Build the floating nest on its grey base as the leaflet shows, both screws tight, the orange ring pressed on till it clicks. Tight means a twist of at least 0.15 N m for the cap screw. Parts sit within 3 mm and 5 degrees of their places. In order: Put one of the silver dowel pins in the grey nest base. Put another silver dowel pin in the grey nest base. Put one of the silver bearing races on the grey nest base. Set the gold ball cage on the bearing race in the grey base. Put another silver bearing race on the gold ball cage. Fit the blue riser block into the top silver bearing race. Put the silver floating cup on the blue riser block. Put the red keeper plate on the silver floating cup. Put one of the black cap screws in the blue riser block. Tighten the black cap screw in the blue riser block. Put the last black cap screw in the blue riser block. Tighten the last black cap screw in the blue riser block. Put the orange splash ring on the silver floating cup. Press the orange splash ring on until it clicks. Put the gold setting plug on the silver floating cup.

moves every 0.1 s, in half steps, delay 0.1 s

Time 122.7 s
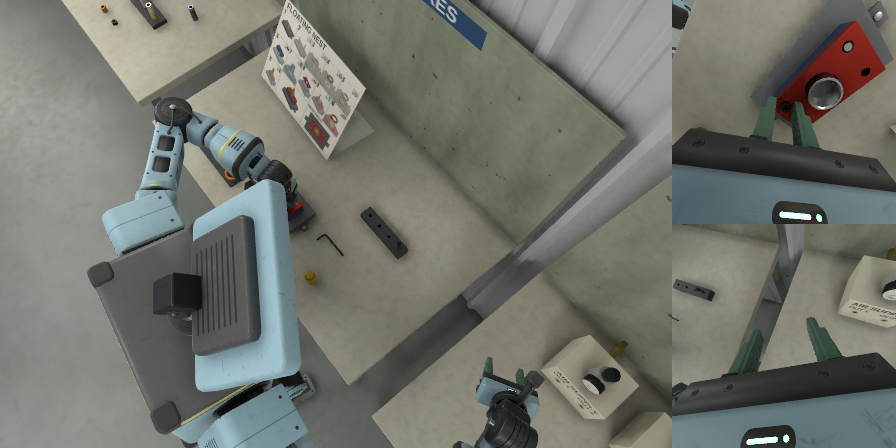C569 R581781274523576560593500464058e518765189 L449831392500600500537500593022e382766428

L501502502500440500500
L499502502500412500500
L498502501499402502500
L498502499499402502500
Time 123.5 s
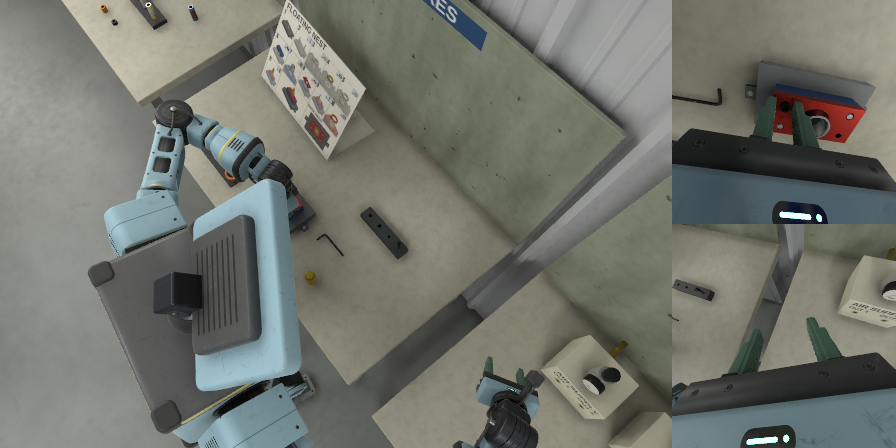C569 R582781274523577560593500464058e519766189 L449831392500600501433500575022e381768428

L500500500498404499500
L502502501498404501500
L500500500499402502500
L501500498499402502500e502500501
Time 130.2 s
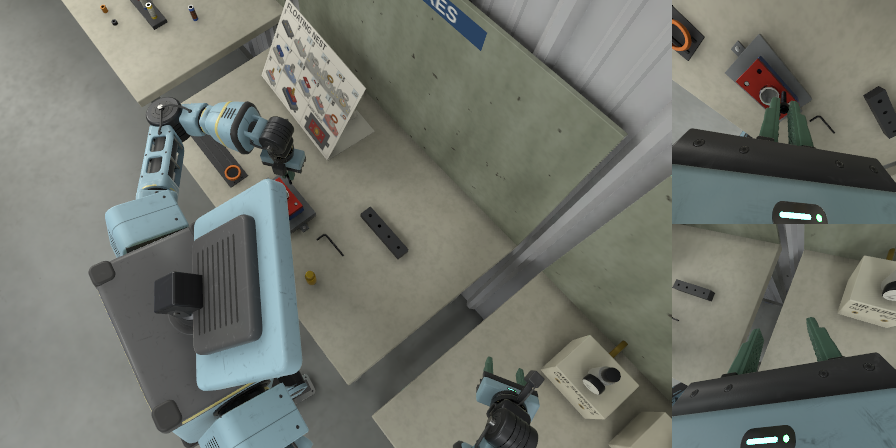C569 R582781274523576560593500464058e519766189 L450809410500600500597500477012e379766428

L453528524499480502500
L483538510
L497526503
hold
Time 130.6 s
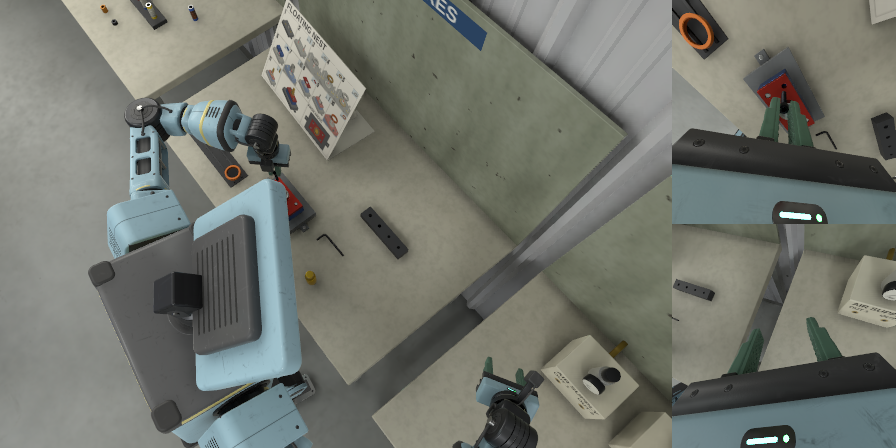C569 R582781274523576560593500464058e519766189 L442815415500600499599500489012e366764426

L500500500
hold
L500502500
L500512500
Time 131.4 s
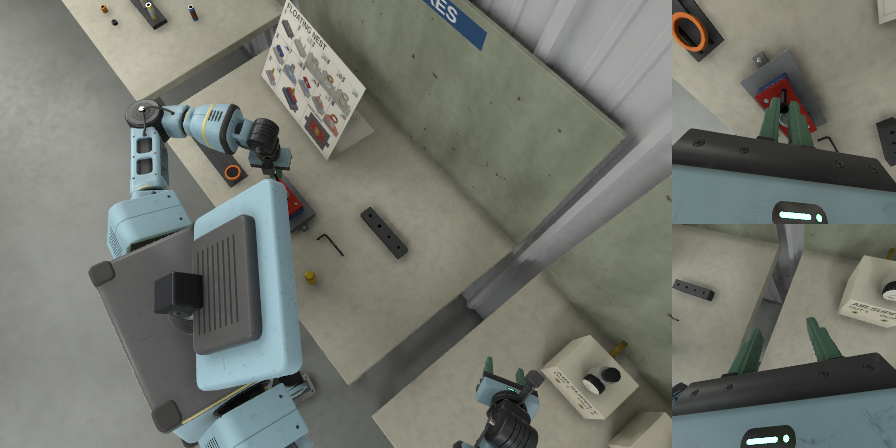C569 R582781274523577560593500464058e519766189 L442819415500600500599500489012e366765426

L500528500
L500532500
L500536500
L500534500
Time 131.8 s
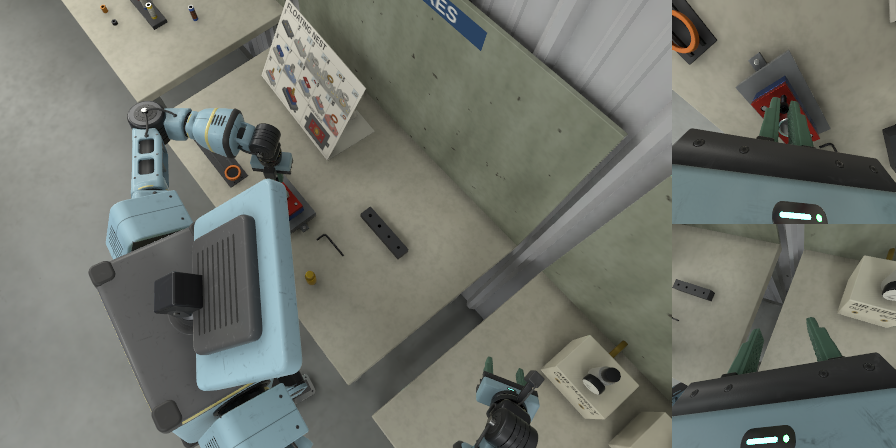C569 R582781274523576560593500464058e519766189 L442826415500600500599500488012e366766426

L500528500
L500516500
L501510498
hold
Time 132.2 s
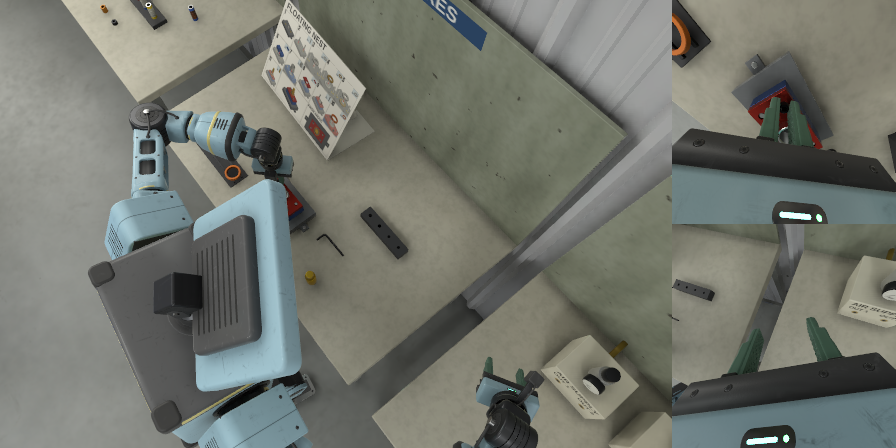C569 R581781274523576560593500464058e519766189 L442830415500600500599500488012e366768426

hold
L501510498498542499500
L501510498498584499500
L501510498500602500500e499494502
L501510498500604500500
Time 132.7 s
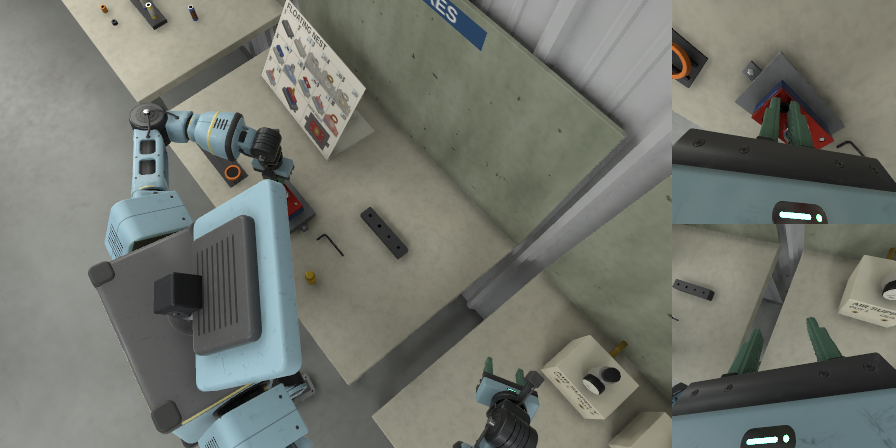C569 R581781274523577560593500464058e519766189 L442830415500600500592500460012e366768426

L501510498498604499500
L499508498498604499500
L499508498501604498500
L500508500500604500500
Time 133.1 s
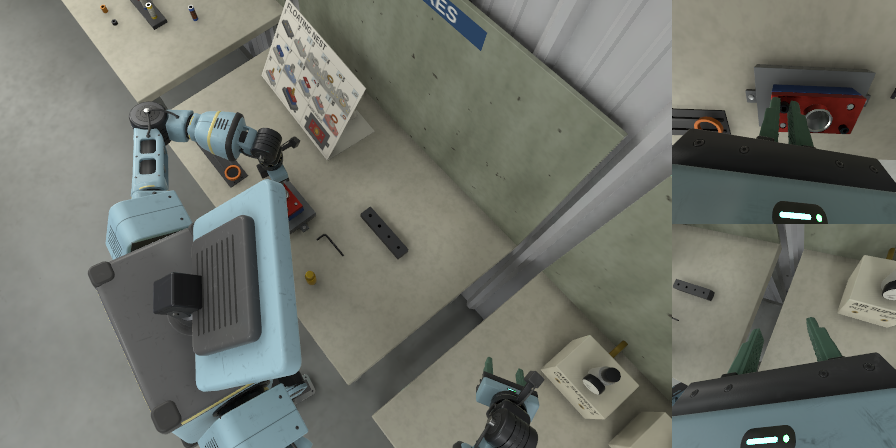C569 R581781274523577560593500464058e519766189 L442830415499600500538500407012e366767426

L500508500500604500500
L500508500500604500500
L500508500500606500500
L500508500500606500500
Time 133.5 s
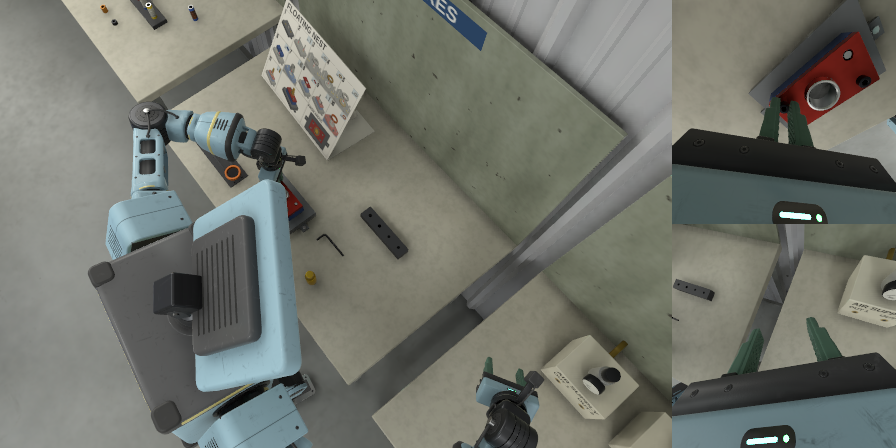C569 R581781274523576560593500464058e519766189 L442830415500600501463501407012e366767426

L500508500500604500500e498494501
L500508500500602500500e499492502
L500508500500604500500
L500508500500606500500
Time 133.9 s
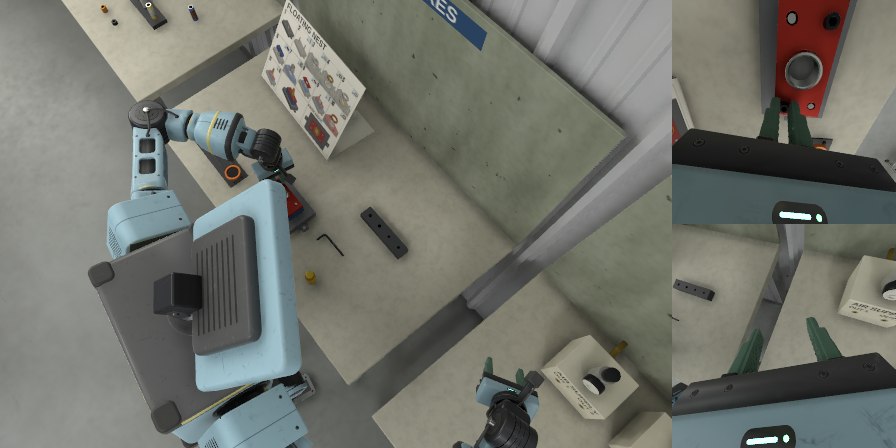C569 R581781274523576560593500464058e519766189 L442830415500600501409500459012e366766426

L500508500500604500500
L500508500500604500500
L500508500500604500500
L500508500498604499500
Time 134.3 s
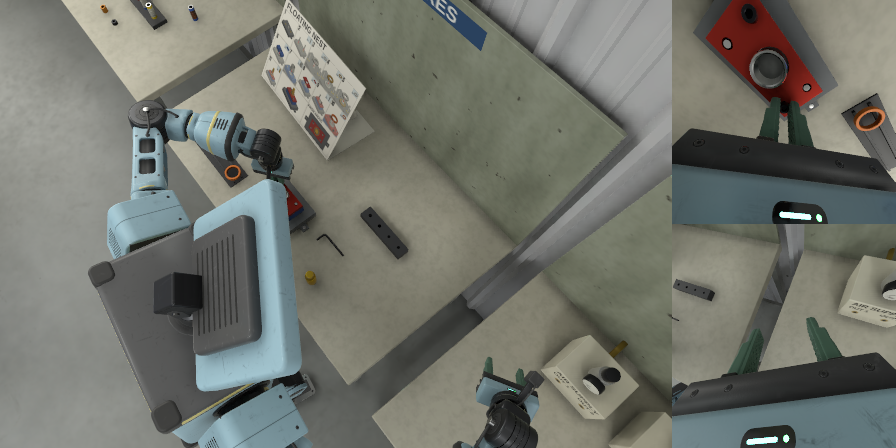C569 R581781274523576560593500464058e519766189 L442830415500600501406500534012e366766426

L500508500498604499500
L500508500501604498500
L501508498501604498500e502494501
L501508498500598500500
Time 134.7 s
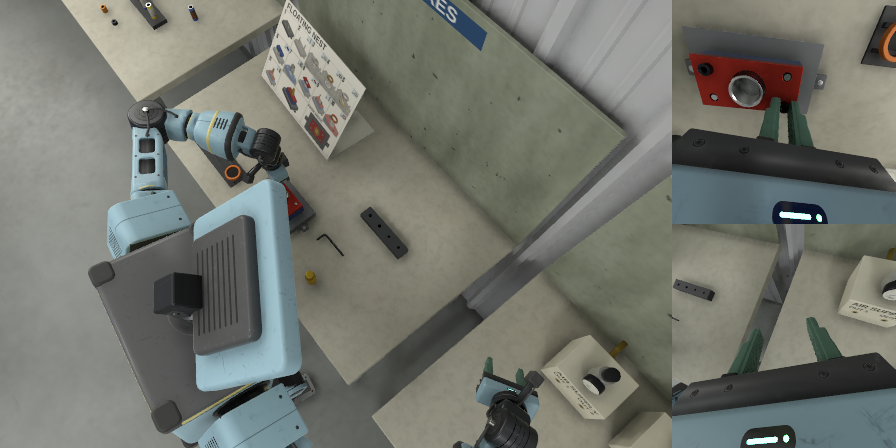C569 R581781274523576560593500464058e519766189 L442830415501600500456500590012e366766426

L501508498500562500500
hold
hold
hold
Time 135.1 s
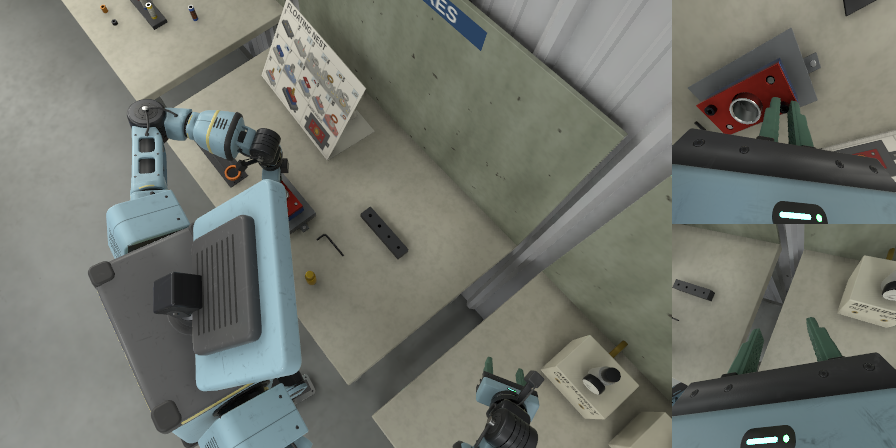C569 R581781274523576560593500464058e519766189 L442830415501600500501500600012e366765426

L501508498498502501510
hold
L502506501500500500500
hold
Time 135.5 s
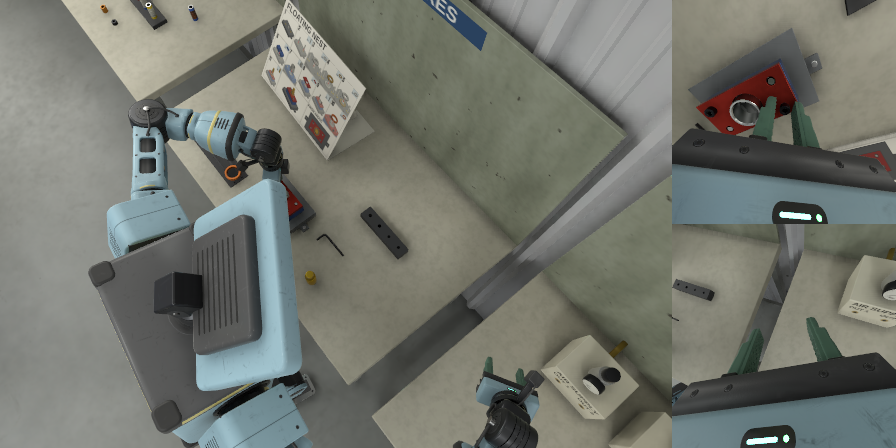C569 R582781274523576560593500464058e519766189 L442831415500600499502501600022e366765426

L500500500500492500500
L500502500500478500500
L500502500500450500500
L498502499500418500500
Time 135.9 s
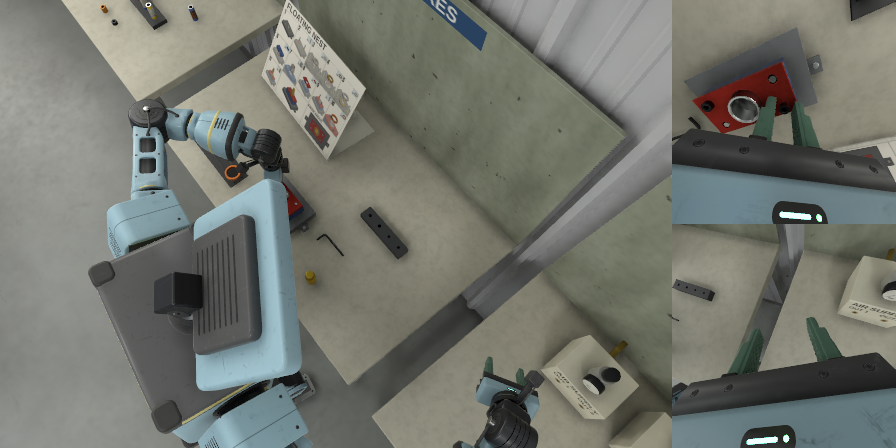C569 R582780274523576560593500464058e519766189 L442831415501600500489500599022e366765426

L498502499499398502500
L498502499498392501500
L501502498498392501500
L498502499499390502500
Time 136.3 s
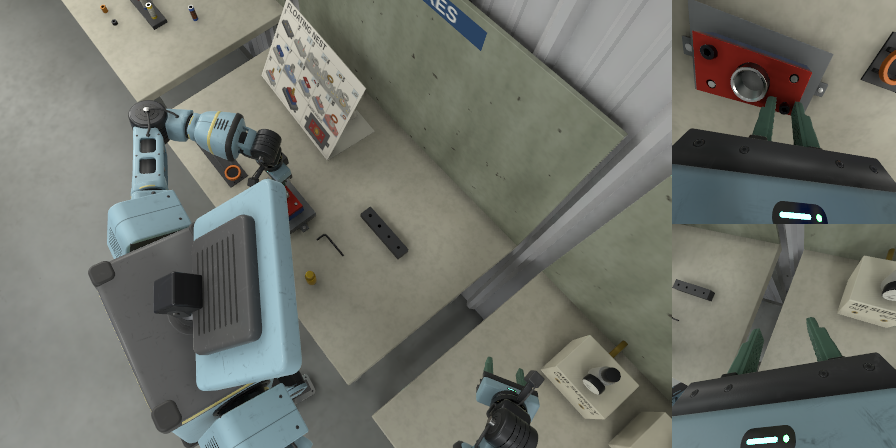C569 R582780274523576560593500464058e518766189 L442831415500600500424500566022e366766426

L498502499500390500500e500498500
L501502498500390500500
L501502498498392499500
L501502498498392499500
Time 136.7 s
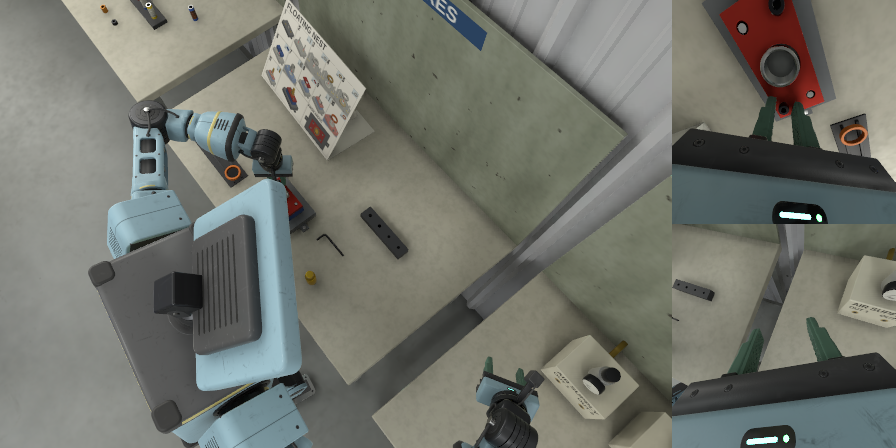C569 R581781274523577560593500464058e519766189 L442831415500600501400500490022e366766426

L500502500500390500500
L501502498499390502500
L501502498500390500500
L499502502500392500500e500496500
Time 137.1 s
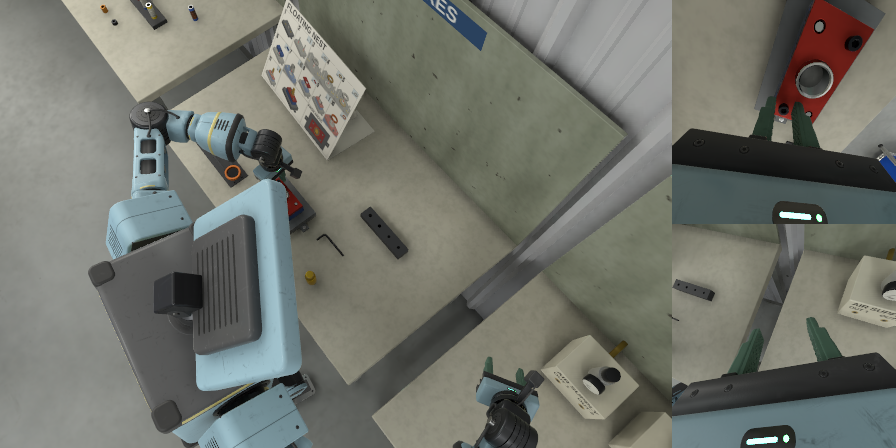C569 R582781274523576560593500464058e519766189 L442831415500600500439500421022e366767426

L498502501499390502500
L498502501499390502500
L500502500500392500500
L498502499500392500500
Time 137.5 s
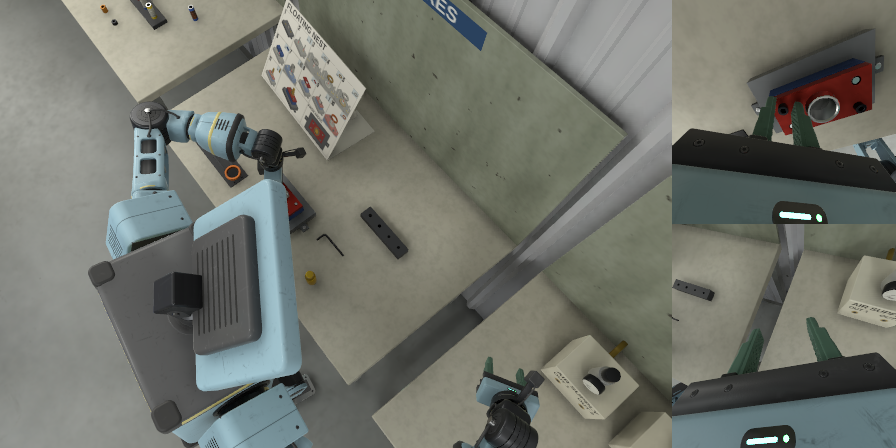C569 R582781274523576560593500464058e518766189 L442831415500600500515500401022e366767426

L498502499499390502500
L498502501499390502500
L500502500500390500500
L498502499500392500500e496494501
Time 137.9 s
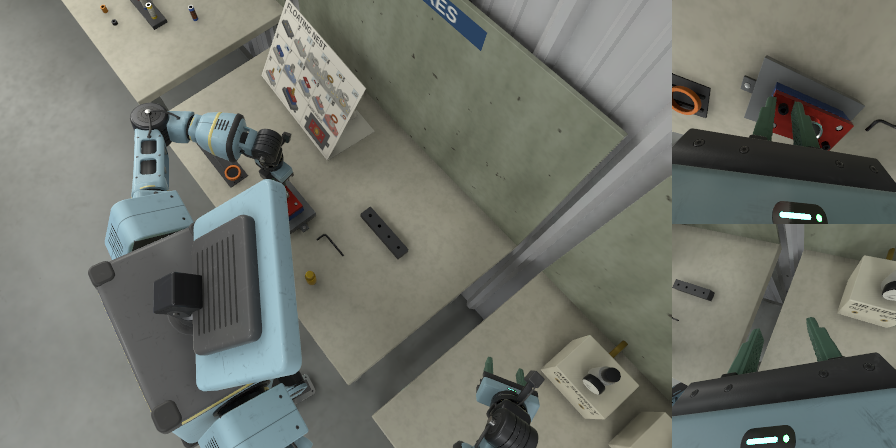C569 R582781274523576560593500464058e518766189 L442831415499600500583501444022e366768426

L498502499498392499500
L498502499498392499500
L499502498499390502500
L501502498499390502500
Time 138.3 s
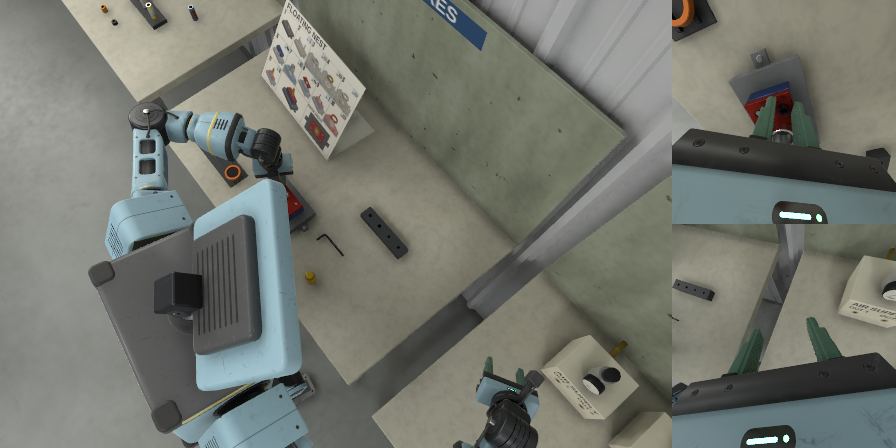C569 R582781274523576560593500464058e519766189 L442831415500600500598500521022e365768426

L502502499500392500500
L501502502500390500500
L499502502498416501500
L500502500498458499500
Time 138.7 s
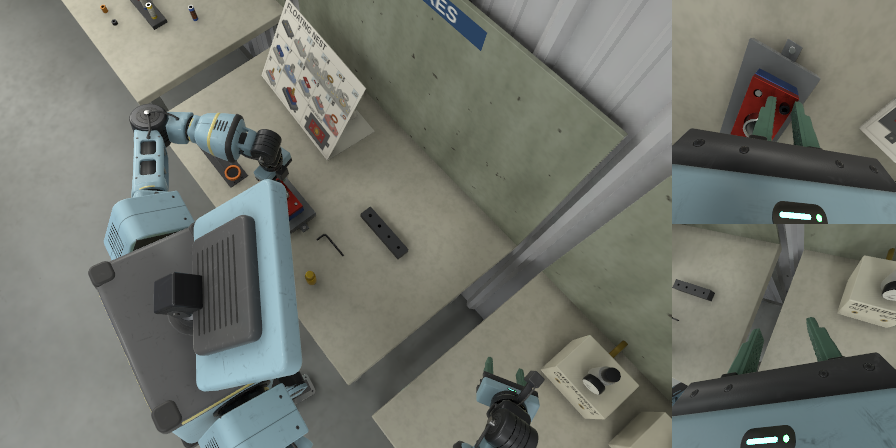C569 R582781274523576560593500464058e519766189 L442831415500600500553500585022e366769425

hold
hold
L498502499500502500478
hold
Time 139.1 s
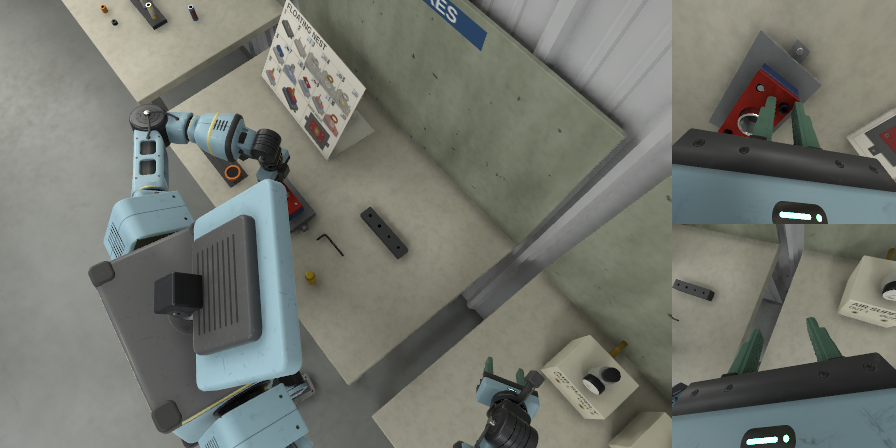C569 R582781274523576560593500464058e519766189 L442831415501600500544500590021e365769425

hold
hold
L500502500499508502500
L500502500500546500500
L500502500500588500500e501492502
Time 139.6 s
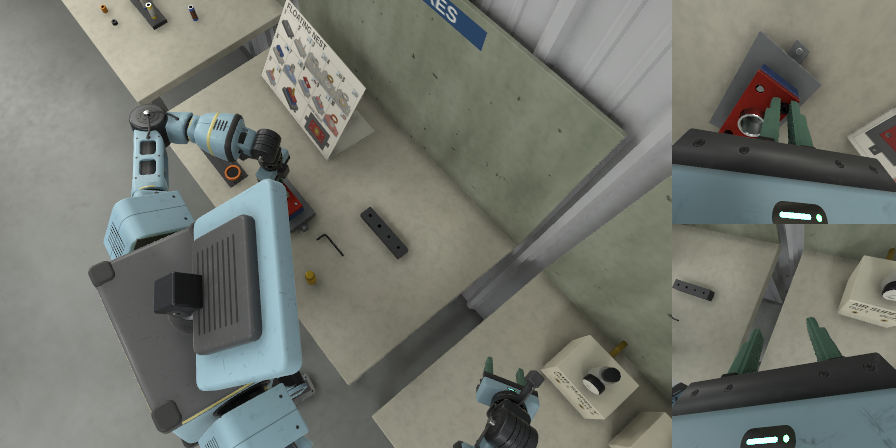C569 R582781274523576560593500464058e519766189 L442831415500600500546500589012e365769425

L500502500500610500500
L500502500500614500500
L500502500501612498500
L500502500501612498500
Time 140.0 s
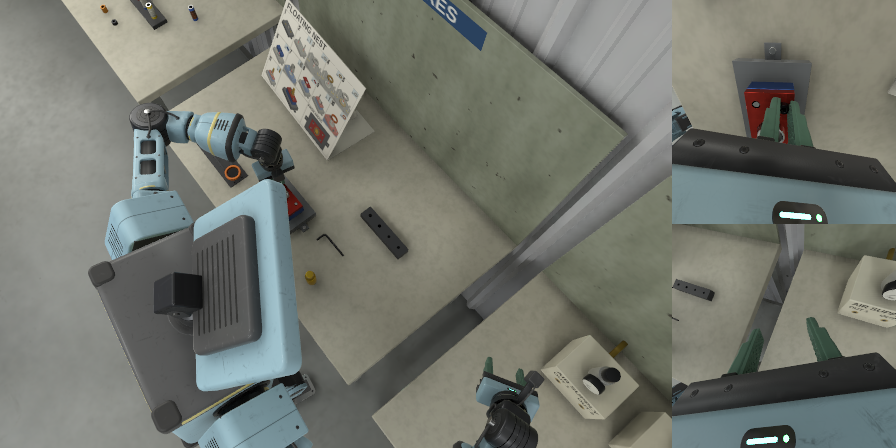C569 R582781274523576560593500464058e519766189 L442831415500600500594500535012e366768426

L500502500500614500500
L500502500498614499500
L500502500498612499500
L500502500501612498500e502492501
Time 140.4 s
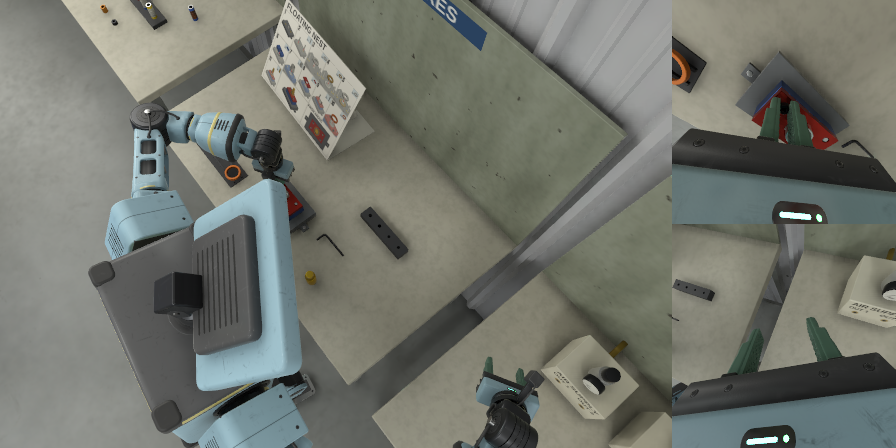C569 R582781274523576560593500464058e519766189 L442831415499600500589501454012e366768426

L500502500499612498500
L500502500498614499500
L502502501500614500500
L502502501500612500500
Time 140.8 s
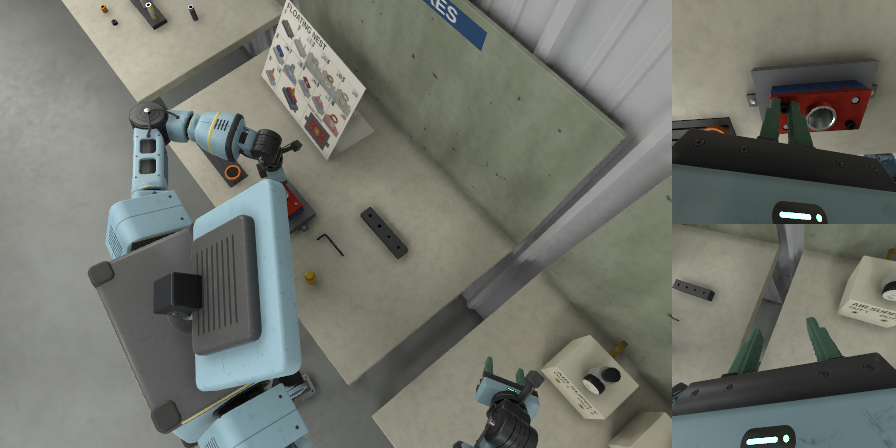C569 R581781274523576560593500464058e518766189 L442831415499600500525501403012e366767426

L502502499498612499500
L501502498498612499500
L501502498500612500500
L501502498500612500500e501492502
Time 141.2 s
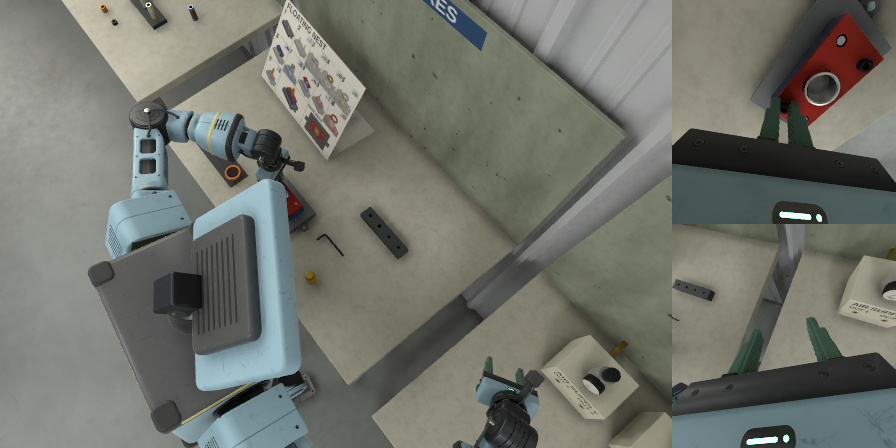C569 R581781274523576560593500464058e519766189 L442831415500600501445500416012e366767426

L501502498498614499500
L501502498498614499500
L501502498501612498500
L501502498499612498500
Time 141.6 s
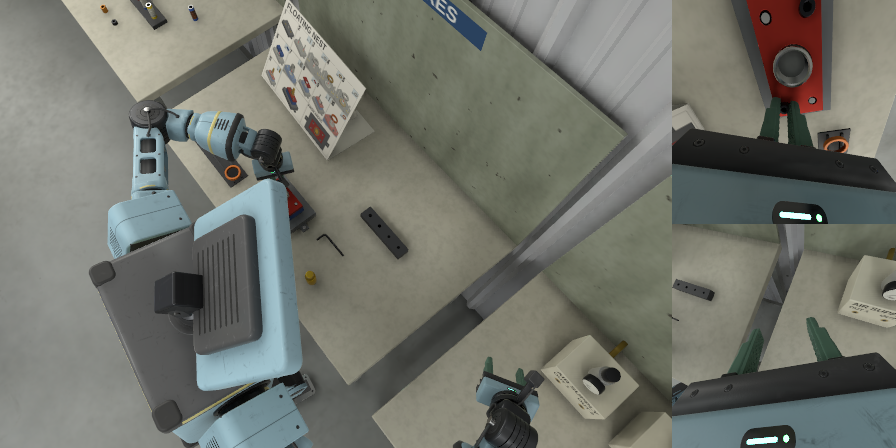C569 R582781274523576560593500464058e519766189 L442831415500600501401500485012e366766426

L501502498498612499500
L501502498501612498500
L501502498501612498500
L501502498498612499500
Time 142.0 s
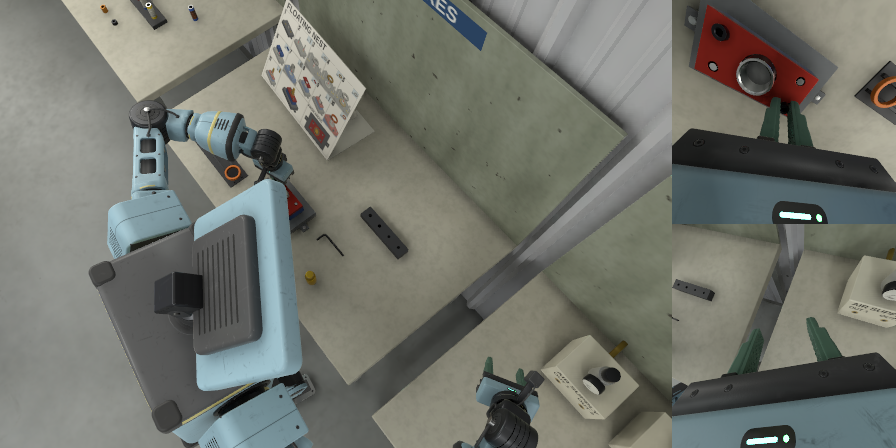C569 R582781274523576560593500464058e519766189 L442831415500600501423500563012e366766426

L501502498498612499500e498492501
L501502498499606498500
L501502498499568498500
hold
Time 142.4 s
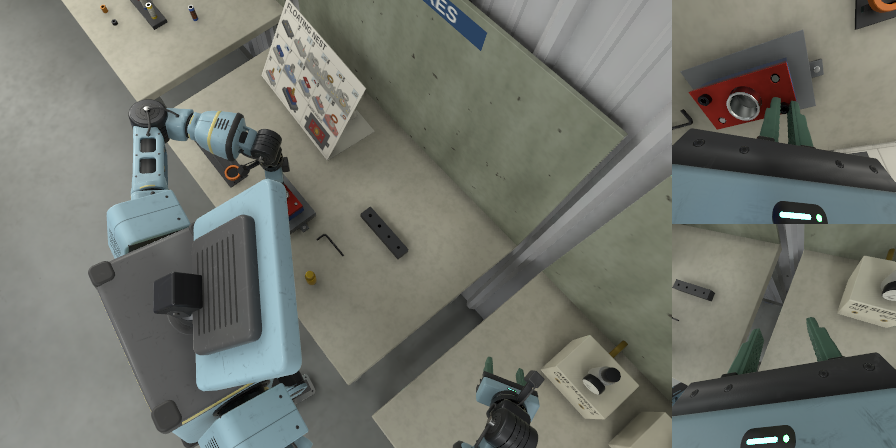C569 R582780274523576560593500464058e518766189 L442831415500600500493500600012e366765426

L501502498498504499500
hold
L501502498498500499510
hold
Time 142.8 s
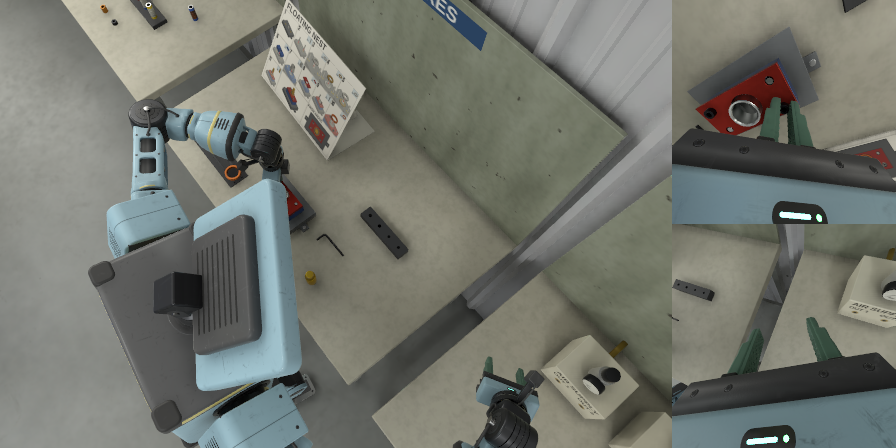C569 R582781274523576560593500464058e519766189 L442831415500600500504500600012e366765426

L500502500
L499502504500498500500
L499502504500490500500
L499502504500452500500
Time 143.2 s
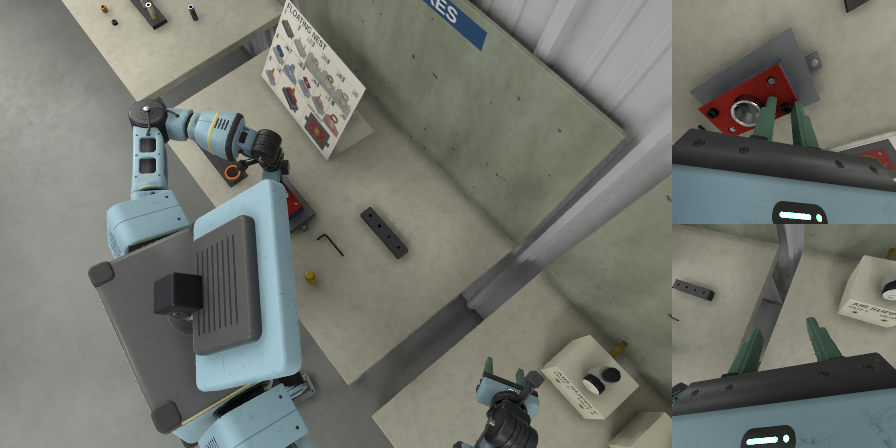C569 R582781274523576560593500464058e519766189 L442831415500600500504500600021e366765426

L499502502500410500500
L498502501499390502500
L498502499499388502500
L498502499500388500500
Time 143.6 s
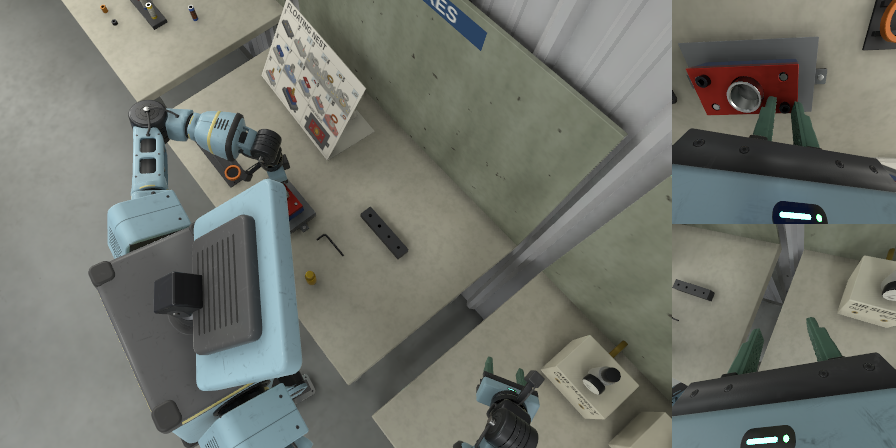C569 R582781274523576560593500464058e519766189 L442831415500600500452500588022e366766426

L501502498500388500500
L500502500498388499500e502496501
L501502498498388499500
L499502498498388499500
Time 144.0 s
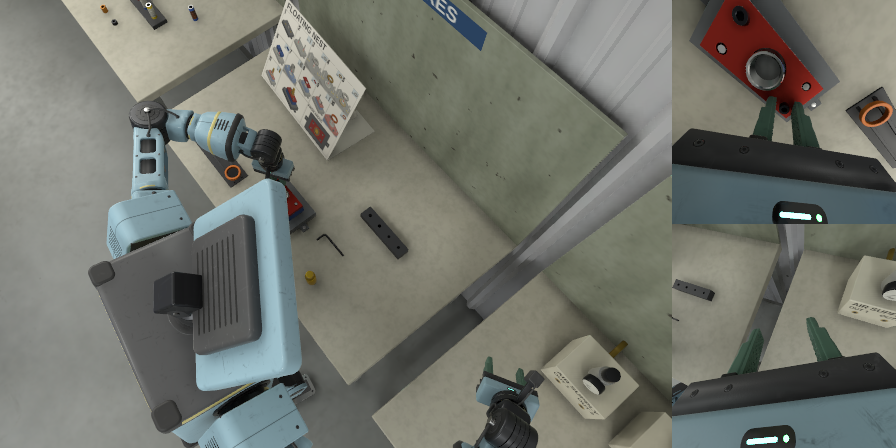C569 R582781274523577560593500464058e519766189 L442831415500600501403500523022e366766426

L499502498499388502500
L501502498499388502500
L502502501500388500500
L499502502500388500500
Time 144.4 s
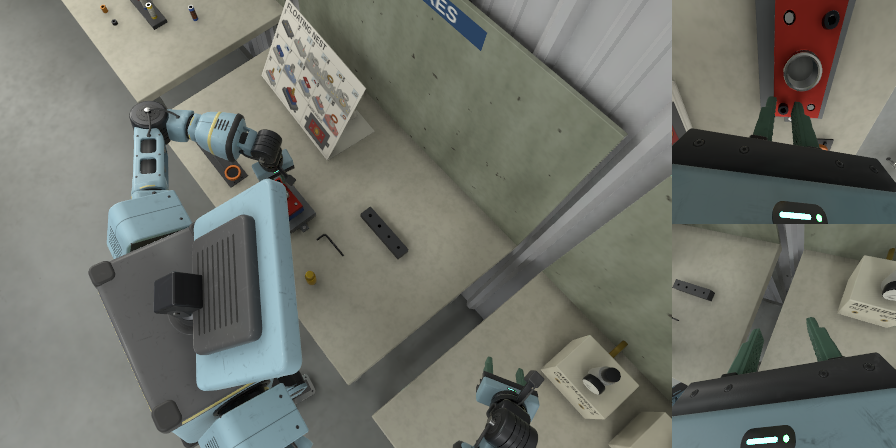C569 R582781274523576560593500464058e519766189 L442831415499600501418500443022e366767426

L499502502500386500500
L499502502500386500500e500496500
L498502501499388502500
L498502501499388502500
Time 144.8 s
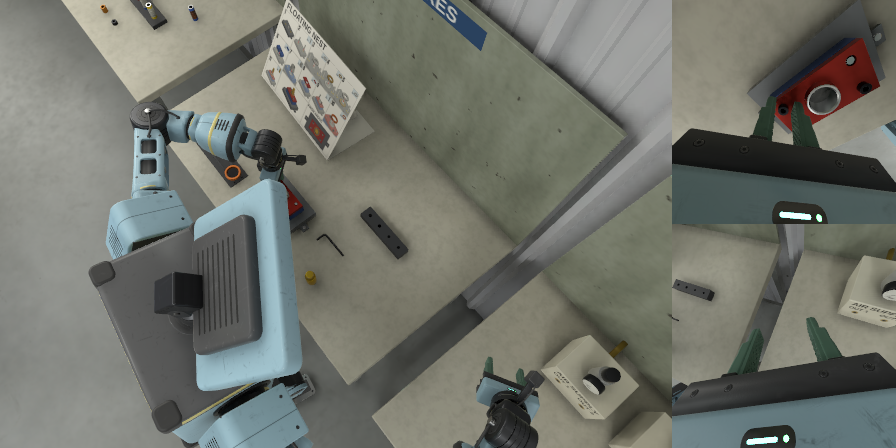C569 R582781274523576560593500464058e519766189 L442831415500600500488500401022e366767426

L500502500500388500500
L498502499499388502500
L498502499498388501500
L498502499500388500500
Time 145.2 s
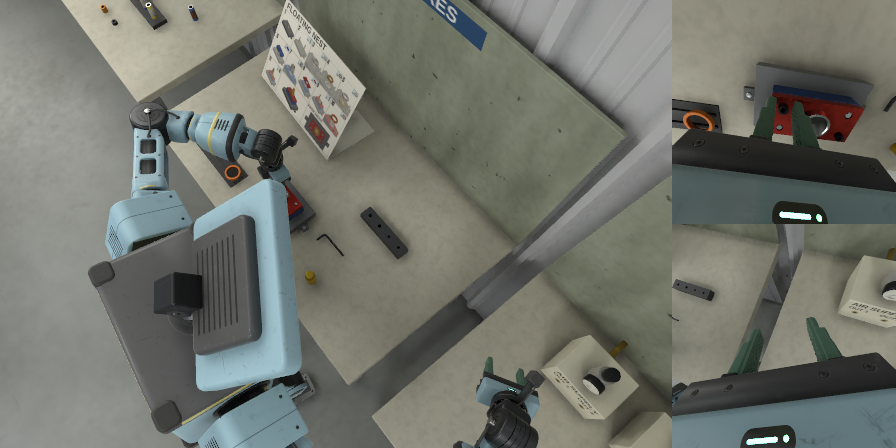C569 R582781274523576560593500464058e518766189 L442831415500600500565500424021e366768426

L499502498499388502500
L501502498498388501500e502498501
L500502500500388500500
L499502498500388500500
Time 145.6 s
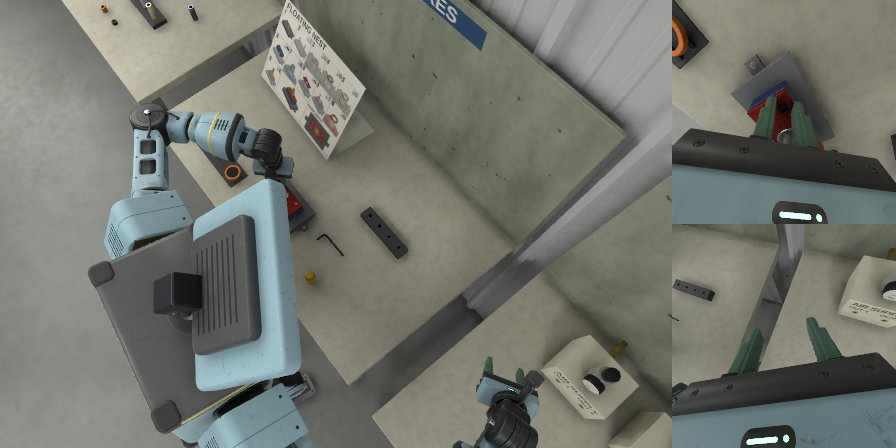C569 R582781274523576560593500464058e518766189 L442831415500600500600500498021e366768426

L501502498498388501500
L501502498498386501500
L502502501500394500500
L499502502500434500500
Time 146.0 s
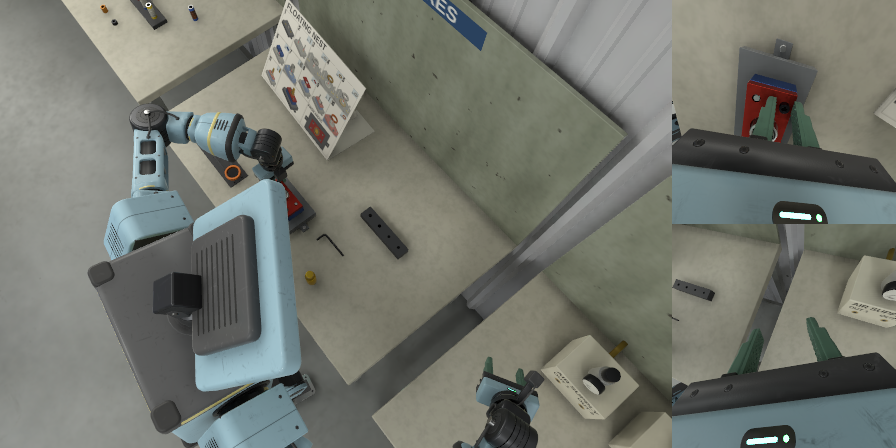C569 R582781274523576560593500464058e518766189 L442831415500600500569500573022e366769425

hold
hold
L498502501500500500500
hold
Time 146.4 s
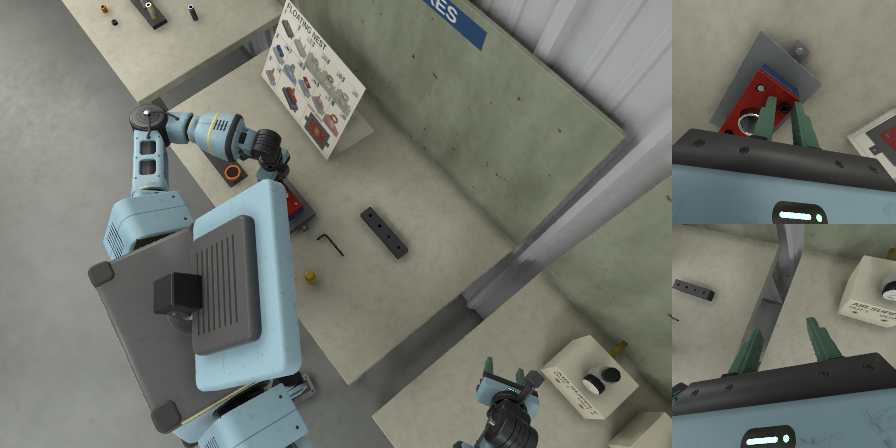C569 R582781274523576560593500464058e518766189 L442831415501600500544500590022e366769425

L499502502500500500478
L500502500
hold
hold
L500502500499508502500
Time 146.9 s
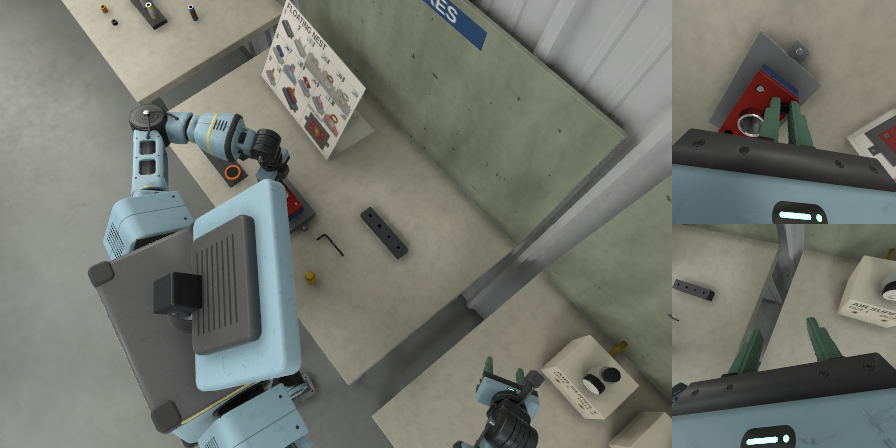C569 R582781274523576560593500464058e518766189 L442831415501600500544500590012e365769425

L500502500500548500500
L500502500500590500500
L500502500500608500500e501492502
L500502500501612498500
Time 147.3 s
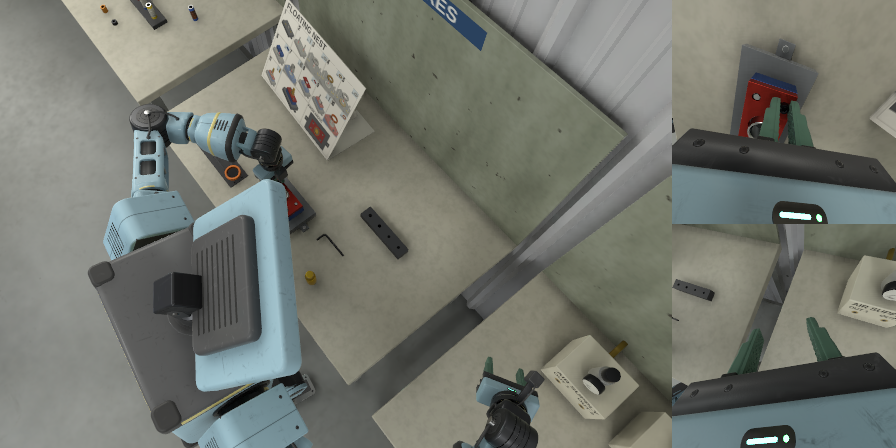C569 R582781274523576560593500464058e518766189 L442831415500600500578500562012e366769425

L500502500501614498500
L500502500500612500500
L500502500500612500500
L500502500498612499500
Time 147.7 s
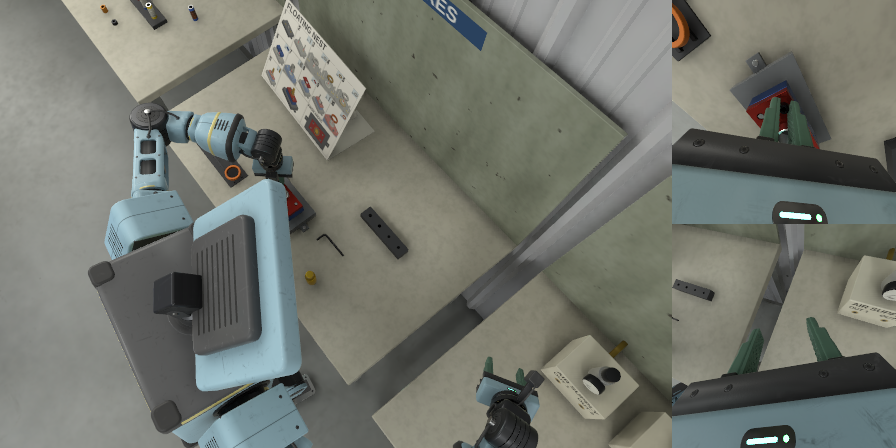C569 R582781274523576560593500464058e519766189 L442831415499600500599501484012e366768426

L500502500498612499500
L500502500499614498500
L500502500501612498500e499492502
L500502500500612500500
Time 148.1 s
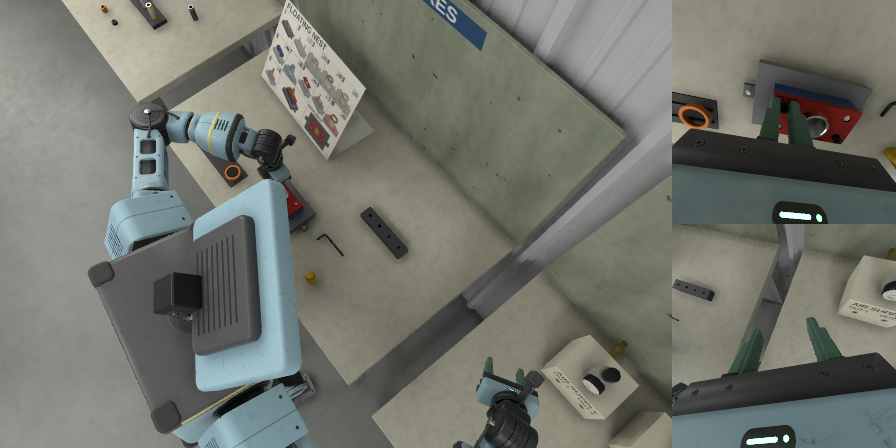C569 R582781274523576560593500464058e518766189 L442831415500600500554500416012e366768426

L500502500498612499500
L500502500498612499500
L500502500500612500500
L501502498500612500500
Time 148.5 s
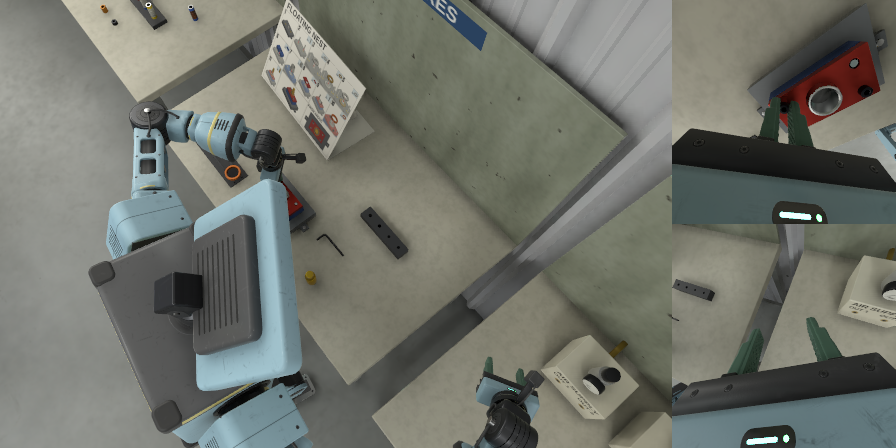C569 R582781274523576560593500464058e519766189 L442831415500600501474501404012e366767426

L501502498498612499500
L501502498500614500500
L501502498500614500500e499492502
L501502498498612499500
